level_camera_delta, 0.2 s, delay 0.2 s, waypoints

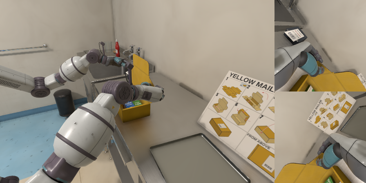R 72 326 668, 16 25 96, 91 35 -24, 18, tips 21 37 153, 29 75 155, 6 77 155. L -50 325 969, 80 25 -55, -47 -33 -82, 17, tips 21 -40 153, 30 -76 155, 5 -77 155. Base. Camera 523, -1 46 89, 100 2 0

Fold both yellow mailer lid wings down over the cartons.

R500501501501500499490t500506500i500491500m500500500 L501501500500500500497t500501500i500510500m500500499 B500500500
